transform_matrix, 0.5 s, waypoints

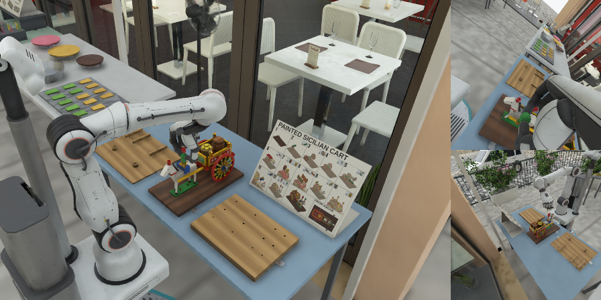R 396 51 222, -1 -5 -100, 7 100 -5, 9, tips 24 44 154, 25 84 156, 9 64 89, -14 60 80, -31 59 73. Base. Camera -287 -797 1048, 59 56 -59, 71 -71 3
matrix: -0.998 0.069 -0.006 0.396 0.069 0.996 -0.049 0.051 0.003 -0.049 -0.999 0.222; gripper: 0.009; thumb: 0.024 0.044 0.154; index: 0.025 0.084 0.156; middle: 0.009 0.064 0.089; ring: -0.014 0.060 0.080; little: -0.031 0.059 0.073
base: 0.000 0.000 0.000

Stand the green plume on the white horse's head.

matrix: -1.000 0.004 -0.012 0.383 0.005 0.999 -0.039 0.127 0.012 -0.039 -0.999 0.229; gripper: 0.000; thumb: 0.025 0.053 0.151; index: 0.027 0.076 0.153; ring: -0.015 0.060 0.080; little: -0.030 0.059 0.073
